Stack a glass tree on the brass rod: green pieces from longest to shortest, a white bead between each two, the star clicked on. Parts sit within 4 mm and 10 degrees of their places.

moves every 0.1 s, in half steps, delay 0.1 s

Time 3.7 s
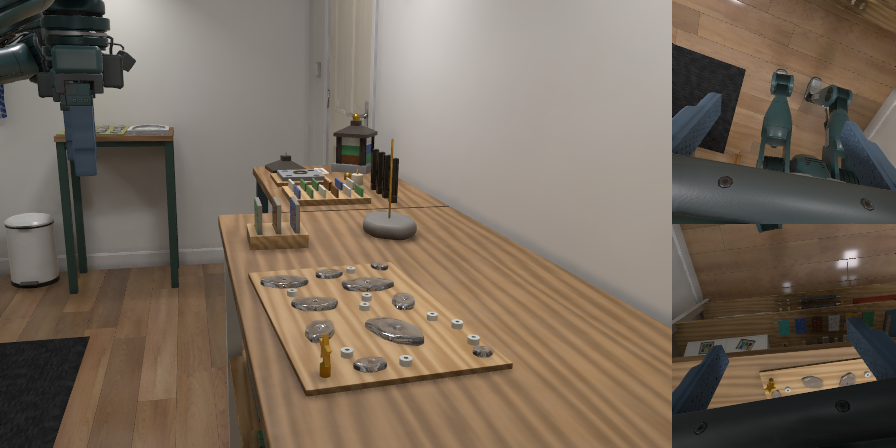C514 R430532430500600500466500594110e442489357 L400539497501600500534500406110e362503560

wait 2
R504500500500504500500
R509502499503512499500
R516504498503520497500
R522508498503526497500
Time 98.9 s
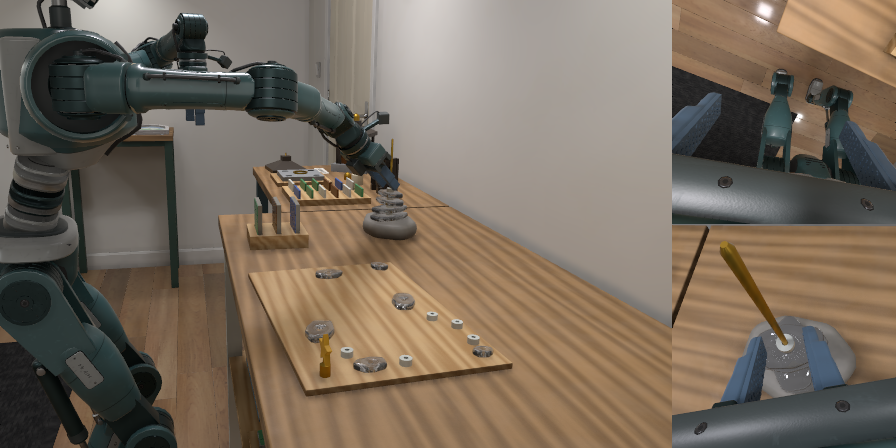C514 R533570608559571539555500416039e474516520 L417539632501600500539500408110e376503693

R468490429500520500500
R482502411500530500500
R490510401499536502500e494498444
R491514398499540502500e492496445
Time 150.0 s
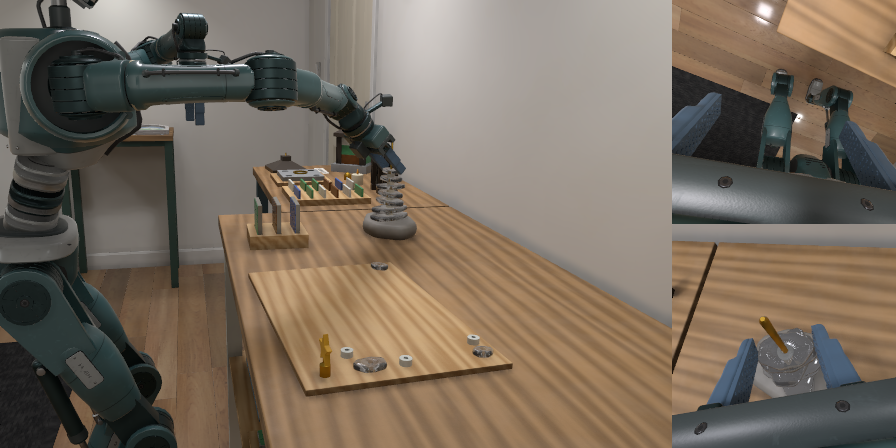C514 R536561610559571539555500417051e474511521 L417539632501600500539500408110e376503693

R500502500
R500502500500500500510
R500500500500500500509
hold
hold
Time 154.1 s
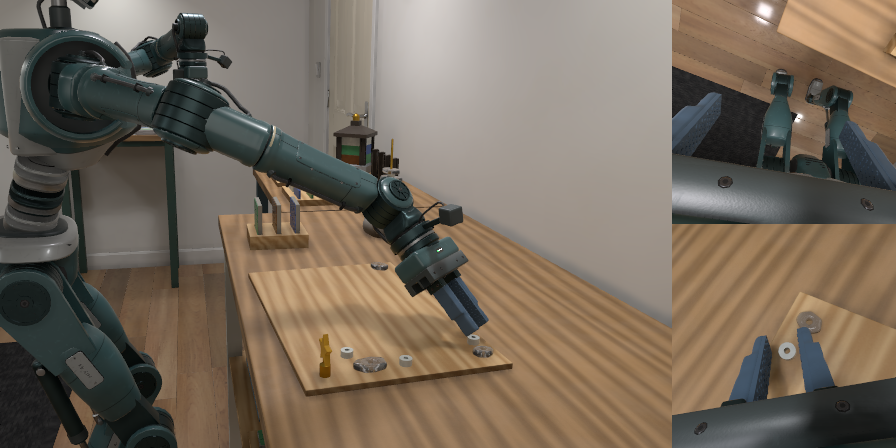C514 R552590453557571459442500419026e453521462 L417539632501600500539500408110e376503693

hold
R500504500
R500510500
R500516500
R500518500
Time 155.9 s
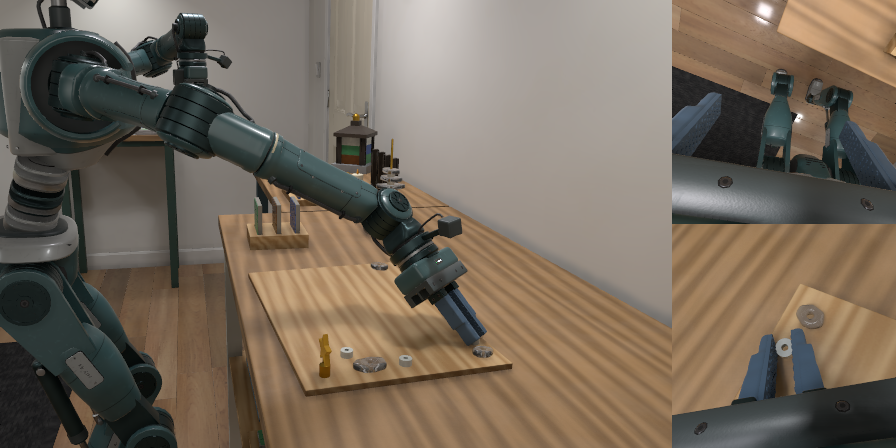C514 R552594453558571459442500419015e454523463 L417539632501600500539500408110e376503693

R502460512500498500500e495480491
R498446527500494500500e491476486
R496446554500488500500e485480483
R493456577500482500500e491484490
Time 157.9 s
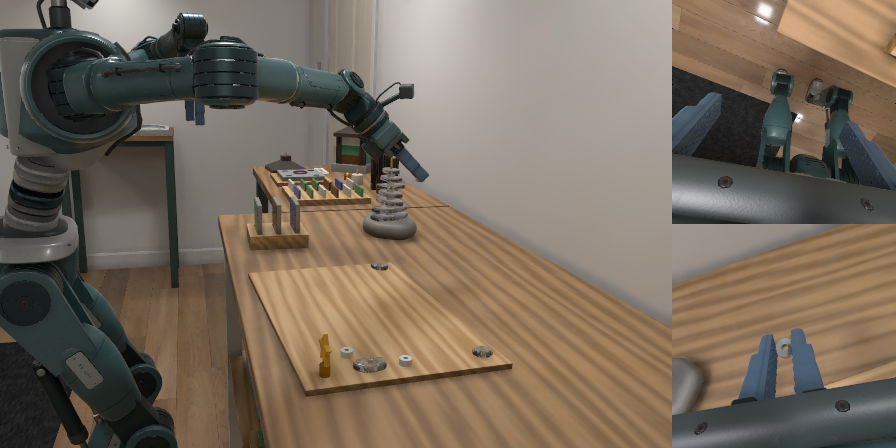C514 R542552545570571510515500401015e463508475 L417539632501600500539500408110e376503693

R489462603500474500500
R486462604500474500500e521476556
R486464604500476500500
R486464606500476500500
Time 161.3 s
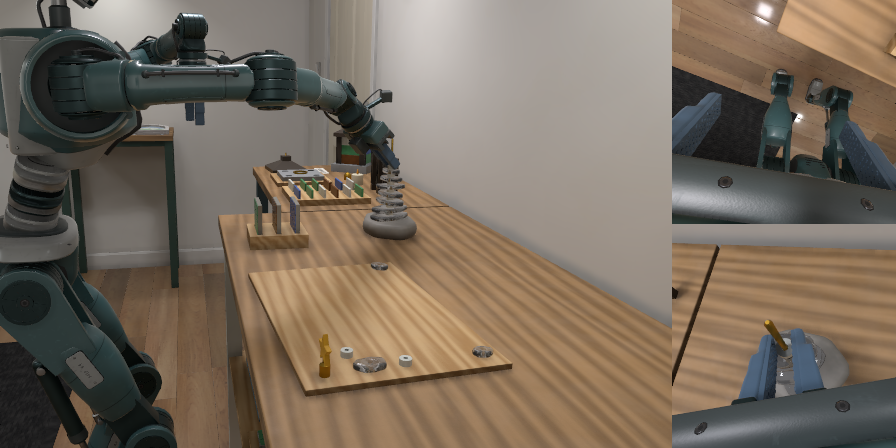C514 R535559610559571539555500416015e474511520 L417539632501600500539500408110e376503693

R500500500
hold
R499496497
R493488495
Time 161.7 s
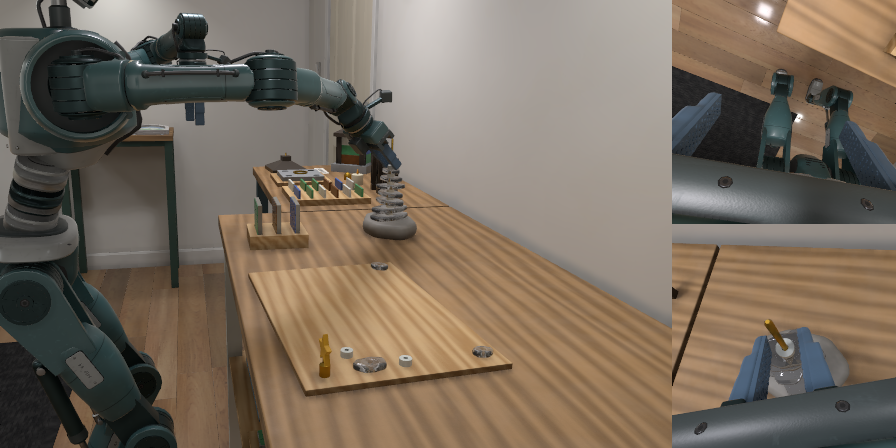C514 R535559610559571539555500416026e474511520 L417539632501600500539500408110e376503693

R483480484
R469478468500502500500
R468484444500512500525e497478443
R481498419500522500500e496484440
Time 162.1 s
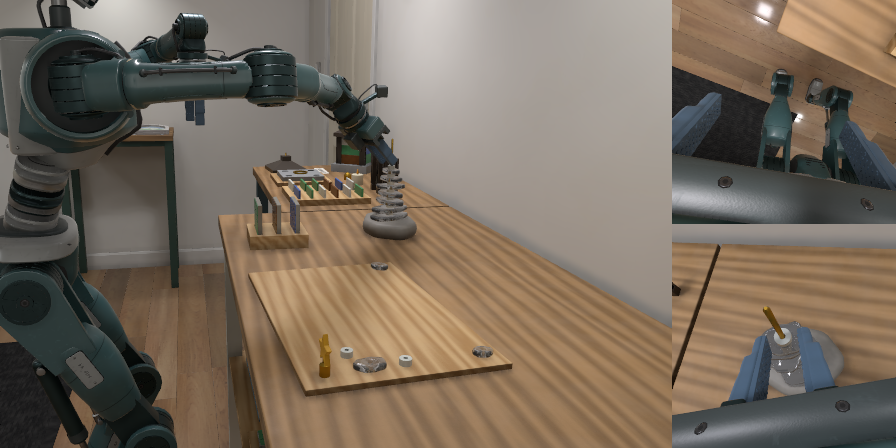C514 R531556606559571538555500416026e474509515 L417539632501600500539500408110e376503693

R492514400500530500500e494496435
R503520389499536502500
R506522386499538502500
R505524386500538500500
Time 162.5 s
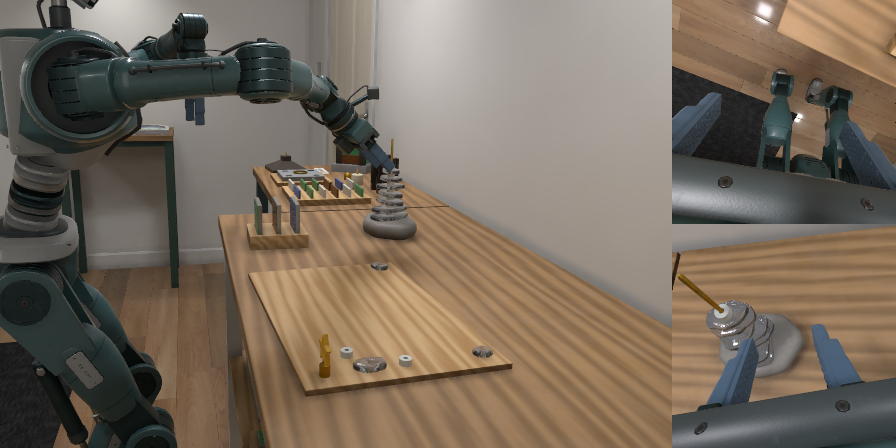C514 R529557583567571523533500406051e472508497 L417539632501600500539500408110e376503693

R505524386500538500500
R504522387498538499500e482504443
R502522387498538499500e481502450
R499522388500538500500e478506446
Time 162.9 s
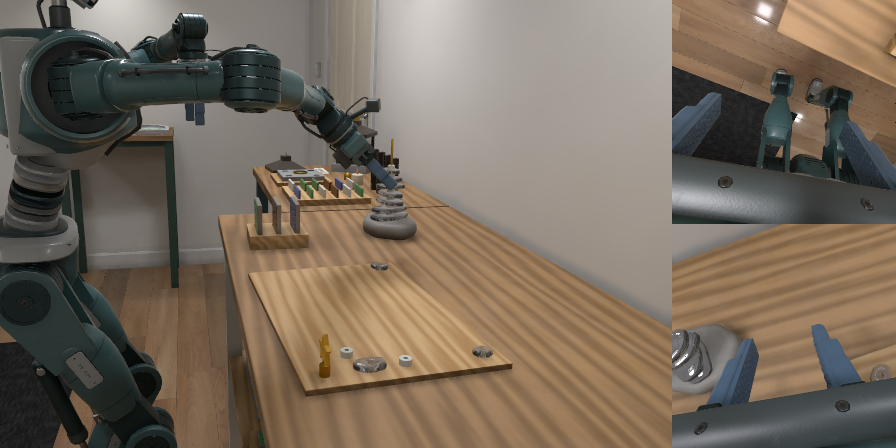C514 R530562562571570507509500400051e469510488 L417539632501600500539500408110e376503693

R498522387499536502500e477510450
R496522386499538502500e474506451
R495522388500538500500
R495518388498538499500
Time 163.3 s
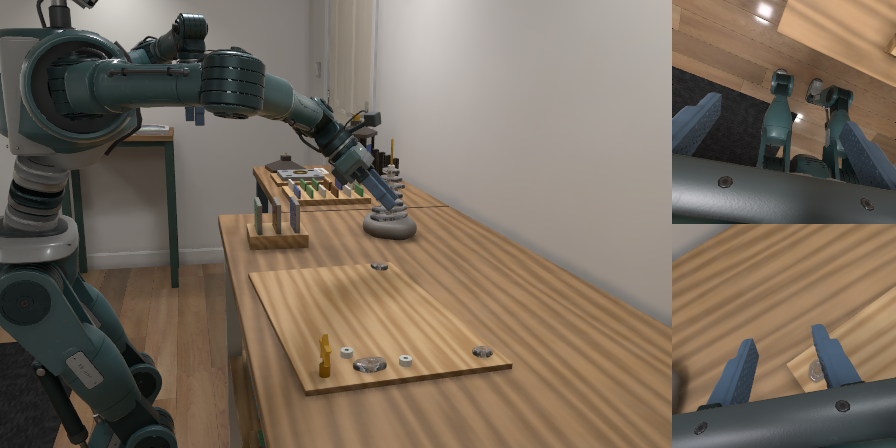C514 R529567538569571487481500402051e464511477 L417539632501600500539500408110e376503693

R491520389498536499500
R489522388500536500500
R489522388500538500500e472504463
R488522390499538502500
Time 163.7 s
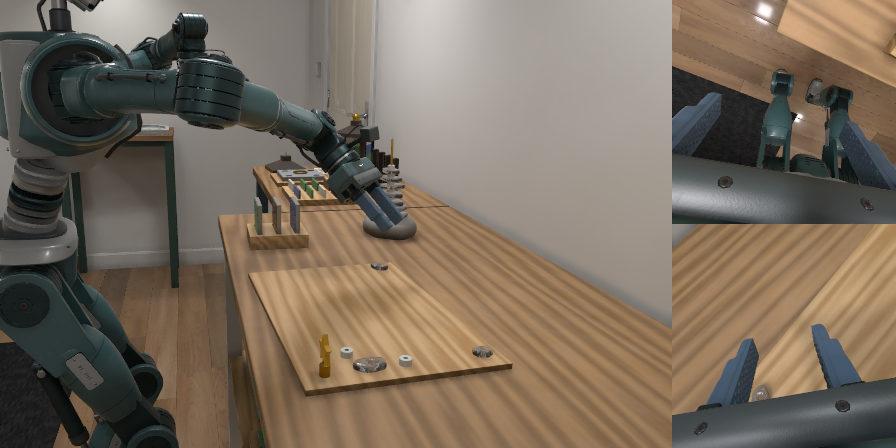C514 R527571514564571469455501410051e457514467 L417539632501600500539500408110e376503693

R486522389499538502500
R482524388498538499500
R482522389498538499500
R481522391500538500500
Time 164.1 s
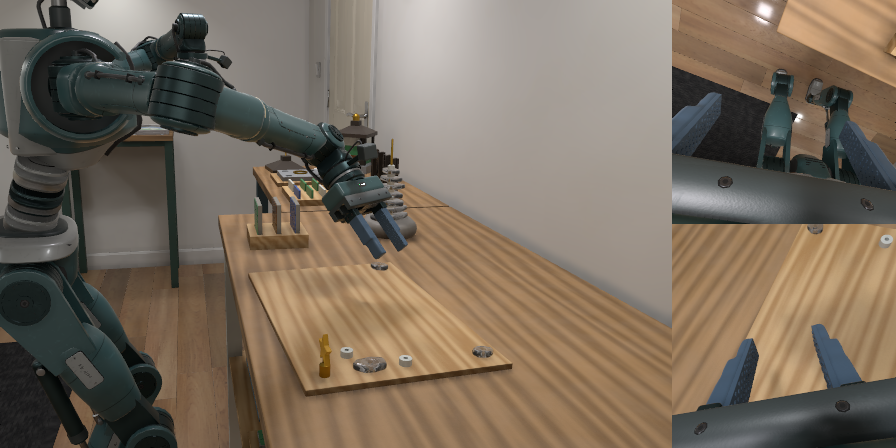C514 R524576490552571452432500426051e451515460 L417539632501600500539500408110e376503693

R481520391500538500500
R479520390500538500500
R476522392500538500500
R477522396500536500500
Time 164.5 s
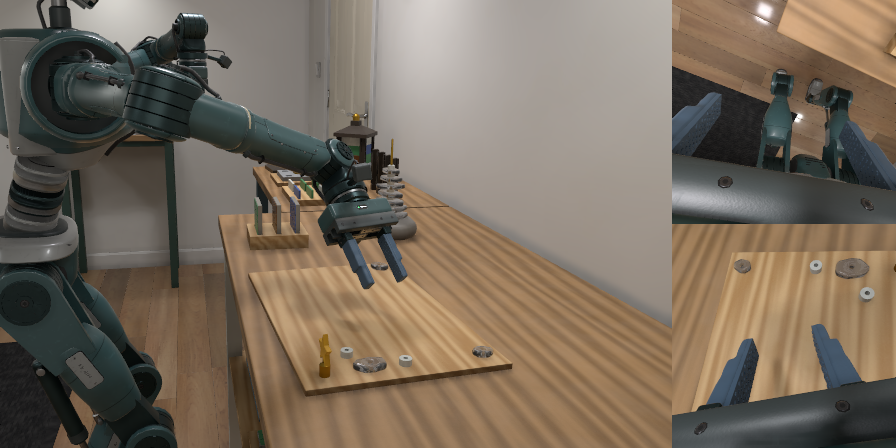C514 R520580466536571440414500448051e445517455 L417539632501600500539500408110e376503693

R477522401498532499500
R482522411498526499500
R485524423500518500500
R491524436500510500500
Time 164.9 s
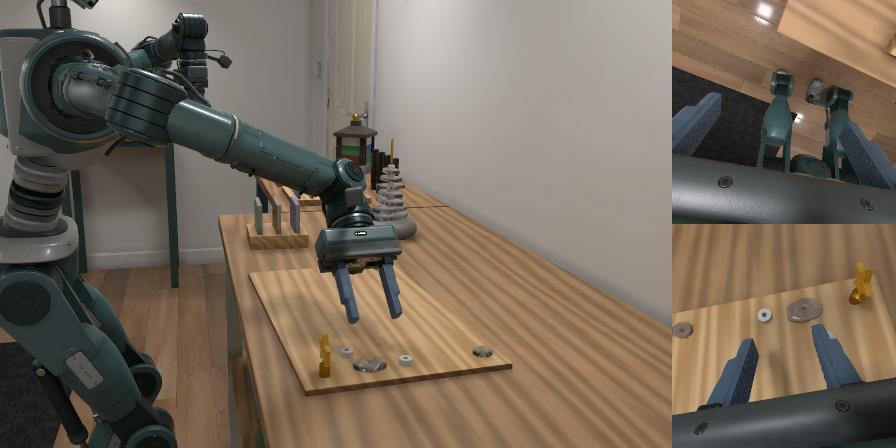C514 R515585445521570432405500470051e441518452 L417539632501600500539500408110e376503693

R495522448500506500500
R497516464
R497510480
hold
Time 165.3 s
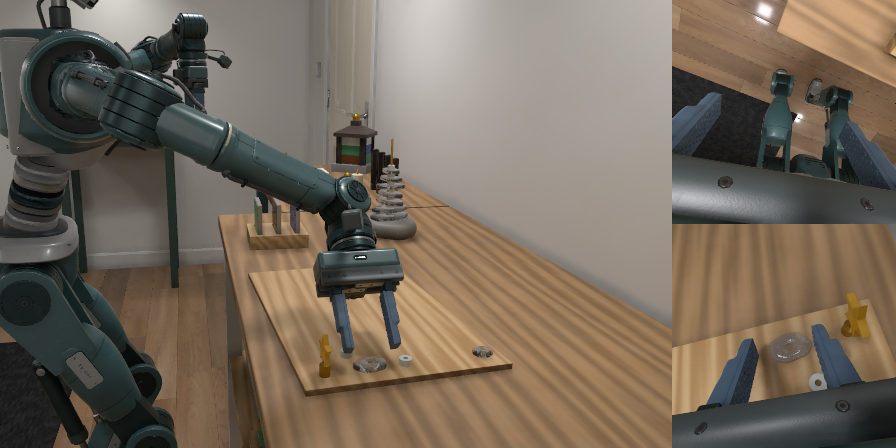C514 R514590434517571431403500476051e440519451 L417539632501600500539500408110e376503693

hold
hold
hold
R500506500
R499514502
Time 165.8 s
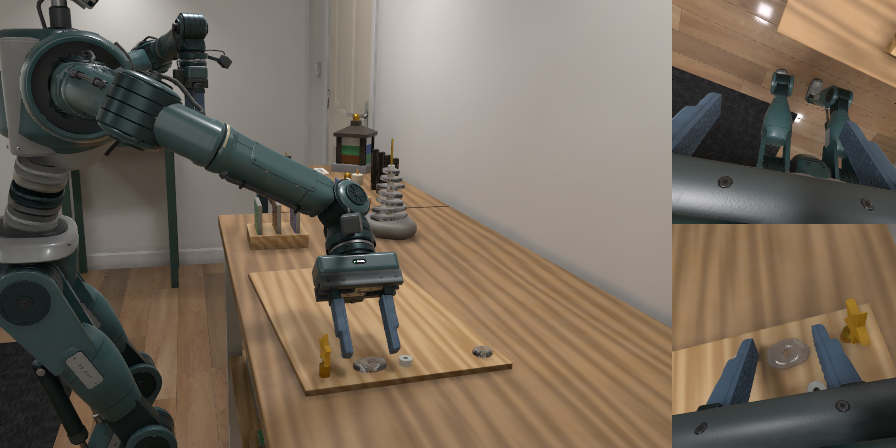C514 R514590433518571431403500475051e440519451 L417539632501600500539500408110e376503693

R499518502
R500518500e509500506
R501512498e507498505
R500508500e506494502
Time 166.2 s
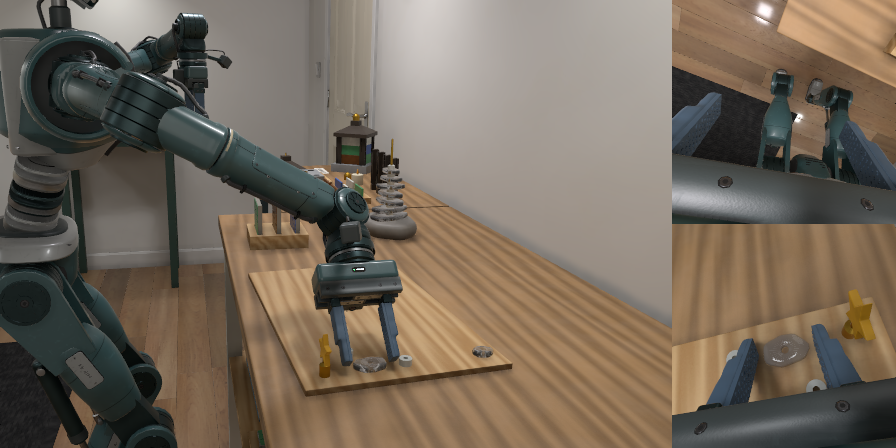C514 R514594433517571431403500476051e441519451 L417539632501600500539500408110e376503693

Re506496502
hold
hold
R500502500499500502479
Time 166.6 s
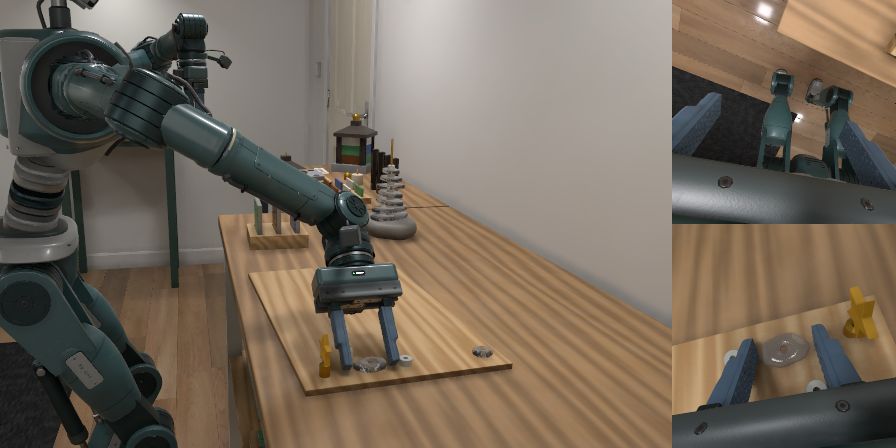C514 R514595433518570431403501476051e442518452 L417539632501600500539500408110e376503693

hold
hold
R498502499502500501500
hold
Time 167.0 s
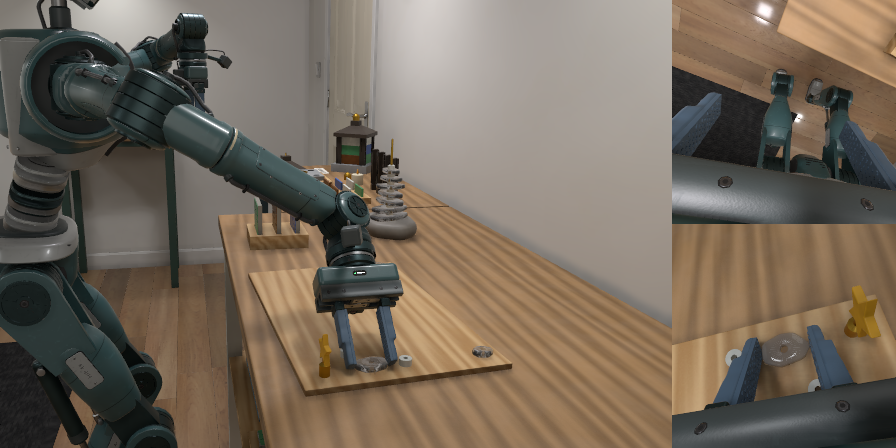C514 R514595433518570431403500476043e442518452 L417539632501600500539500408110e376503693

hold
hold
R498492499
R499478502
R504458512500496500500
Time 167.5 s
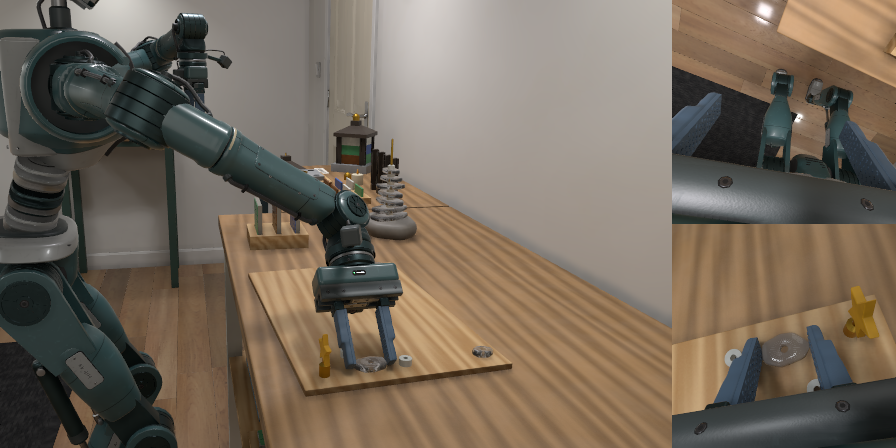C514 R514594433517571431403500475043e441518452 L417539632501600500539500408110e376503693

R509446527500490500500
R515450555500480500500
R521460582500472500500
R525464598498466499500
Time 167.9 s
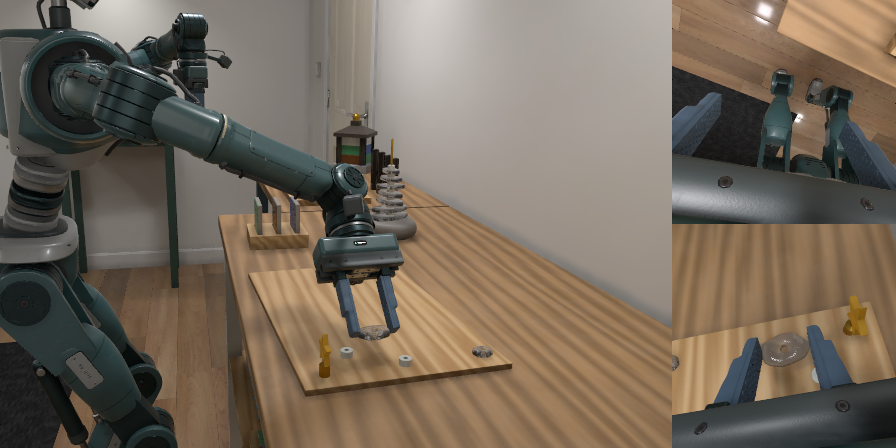C514 R515584439523571433405500468043e438517450 L417539632501600500539500408110e376503693

R527466605500464500500
R526464607500462500500
R524466607500464500500
R525466609500462500500
